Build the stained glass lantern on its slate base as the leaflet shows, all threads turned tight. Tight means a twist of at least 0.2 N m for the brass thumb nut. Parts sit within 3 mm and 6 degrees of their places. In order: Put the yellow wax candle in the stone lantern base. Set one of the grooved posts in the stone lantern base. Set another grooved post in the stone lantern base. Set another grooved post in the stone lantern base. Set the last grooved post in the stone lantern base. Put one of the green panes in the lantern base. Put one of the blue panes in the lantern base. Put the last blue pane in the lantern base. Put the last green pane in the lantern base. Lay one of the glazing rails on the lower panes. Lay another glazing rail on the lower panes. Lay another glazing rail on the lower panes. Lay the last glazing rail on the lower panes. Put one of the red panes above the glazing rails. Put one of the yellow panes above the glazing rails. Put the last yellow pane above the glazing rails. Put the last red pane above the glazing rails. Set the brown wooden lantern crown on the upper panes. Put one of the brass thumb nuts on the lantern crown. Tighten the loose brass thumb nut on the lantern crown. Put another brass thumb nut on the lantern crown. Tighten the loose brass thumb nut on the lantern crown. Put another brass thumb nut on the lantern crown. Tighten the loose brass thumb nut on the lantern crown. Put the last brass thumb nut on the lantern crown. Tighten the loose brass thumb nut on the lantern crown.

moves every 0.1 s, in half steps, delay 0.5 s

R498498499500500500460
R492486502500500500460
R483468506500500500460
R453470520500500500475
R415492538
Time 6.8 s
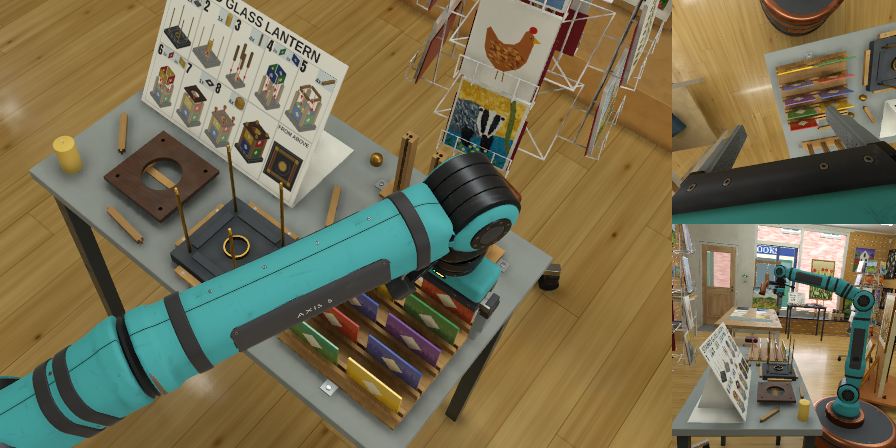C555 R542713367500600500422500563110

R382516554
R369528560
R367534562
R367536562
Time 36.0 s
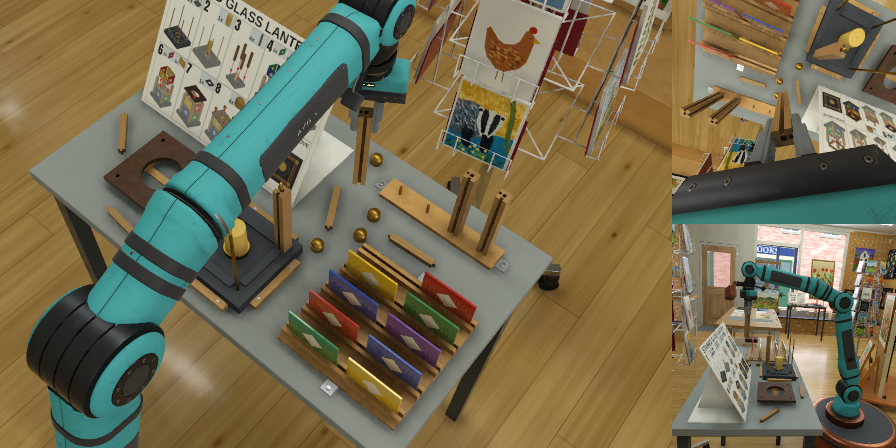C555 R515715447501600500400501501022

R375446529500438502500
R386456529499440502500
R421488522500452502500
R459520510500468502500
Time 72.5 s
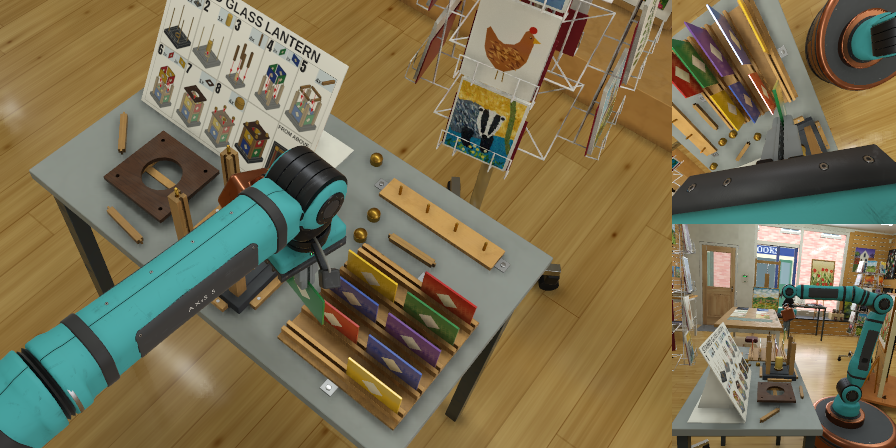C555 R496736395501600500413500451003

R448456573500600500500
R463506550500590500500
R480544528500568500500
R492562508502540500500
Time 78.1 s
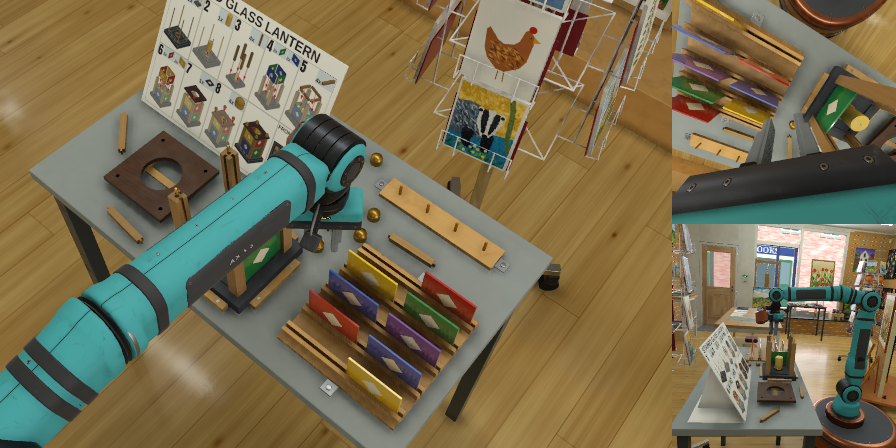C555 R510748409499600501401499483028

R498518499500486500500
R498502499
hold
hold
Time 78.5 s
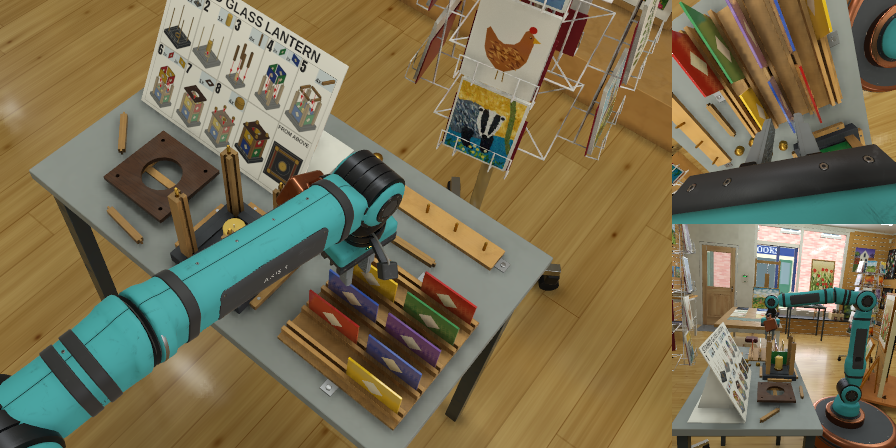C555 R520762405500600500429500430028

R498510500
R498524500
R498530500
R498526499
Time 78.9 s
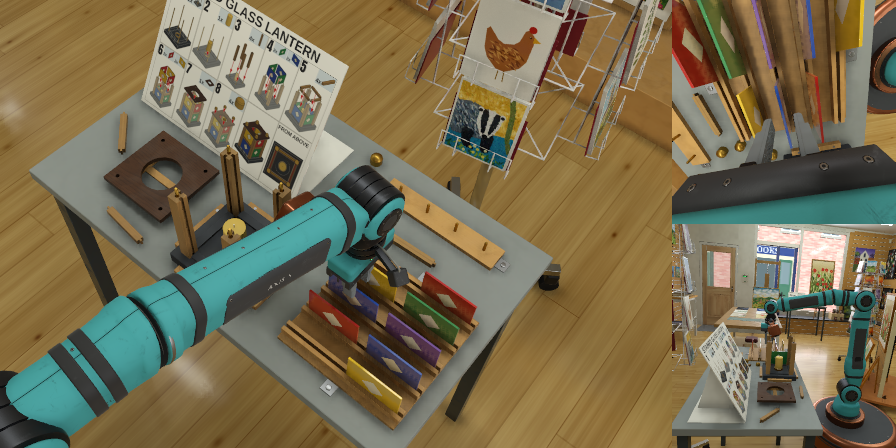C555 R520767405500600500436500423028

R498514499
R500506498
hold
R500498498500500500472
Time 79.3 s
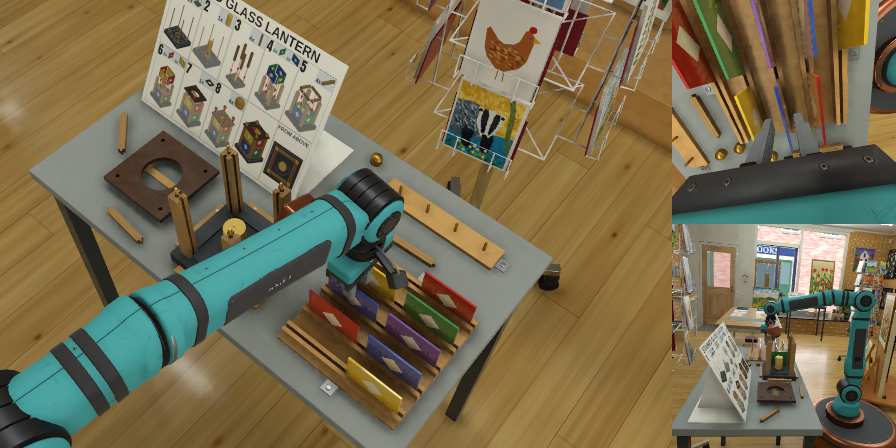C555 R520770405500600500436500423028

hold
hold
hold
hold
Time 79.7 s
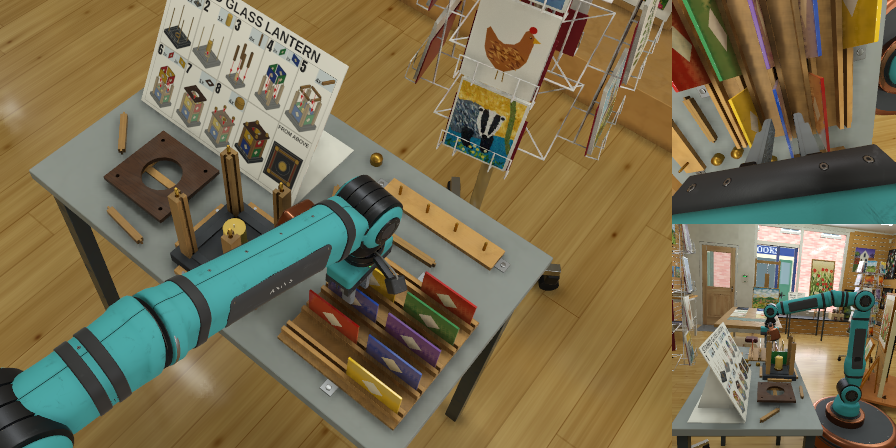C555 R520772405500600500436500423028

hold
R498474499
R498446500
R496406501
R490380500
R462370503
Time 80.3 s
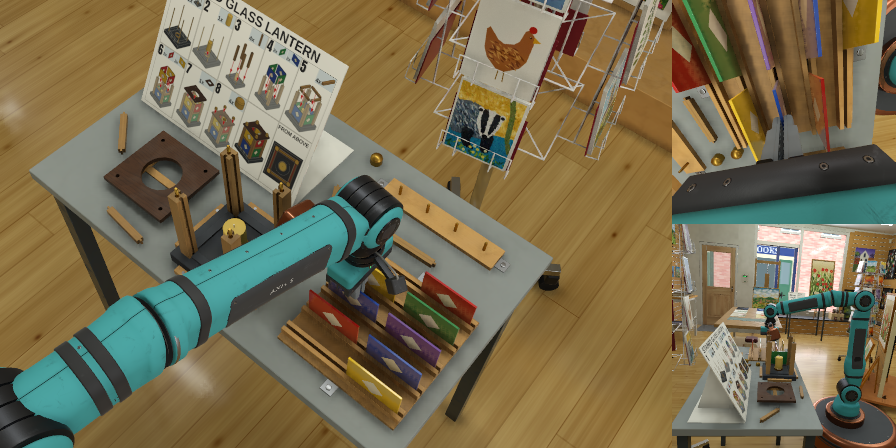C555 R520772405500600500436500423003

R430378509
R398396521
R385408535
R383418552
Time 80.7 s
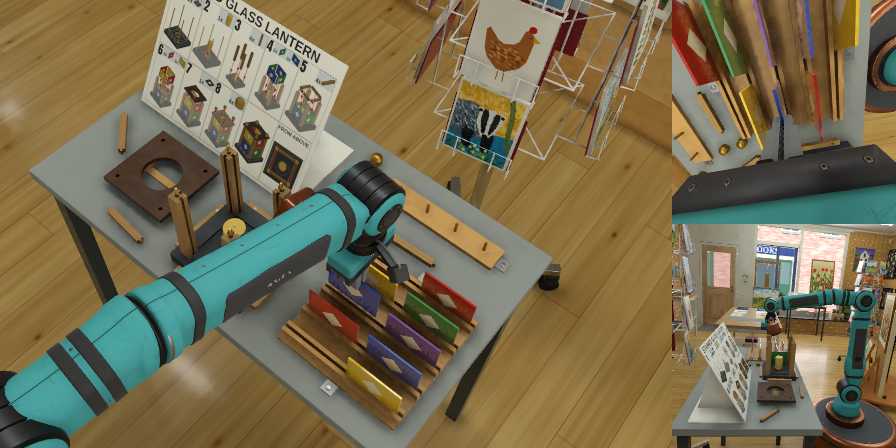C555 R519759405500600500436500423003

R391420568
R404420586
R418420601
R434424614
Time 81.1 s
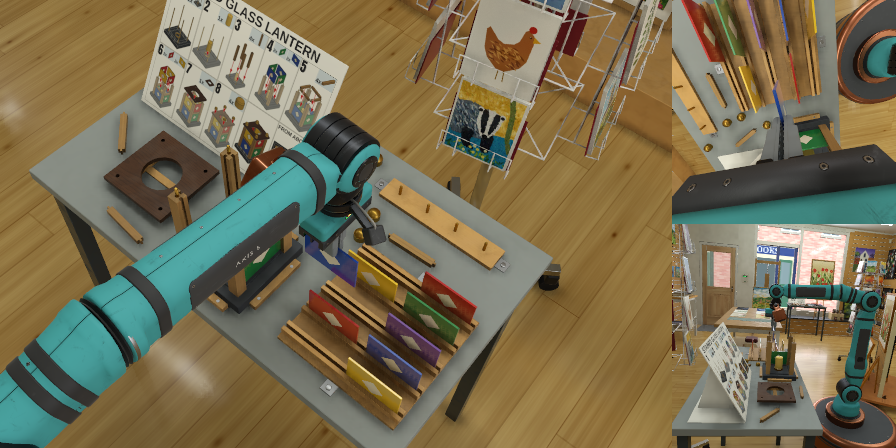C555 R504738409501600500436500423003

R447434616
R460470597
R474508568
R486538534
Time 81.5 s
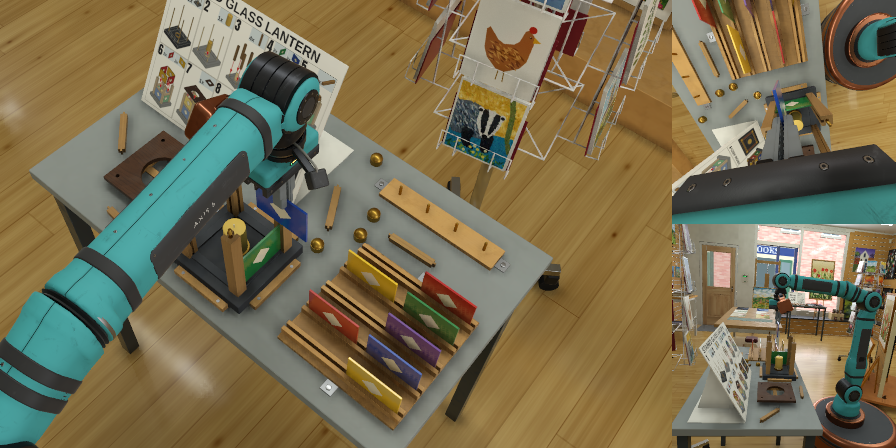C555 R486724423500600500436500423003

R495544514
R500532500
hold
hold
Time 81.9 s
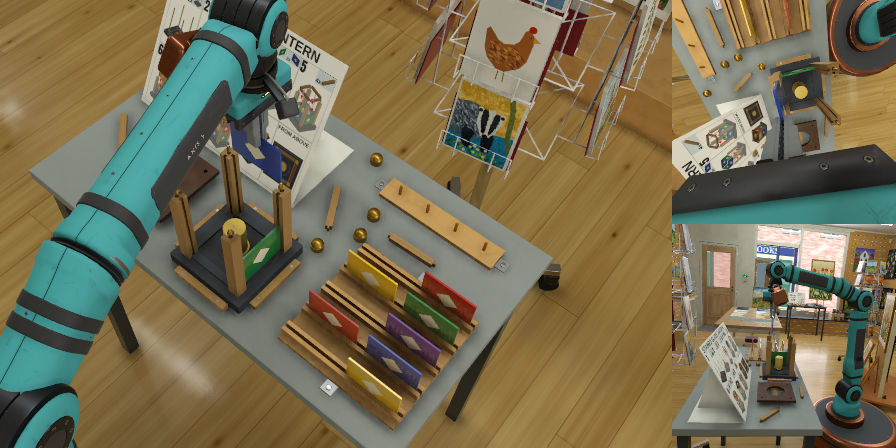C555 R478717441500600500436500423003

R500498498
hold
hold
R500504498
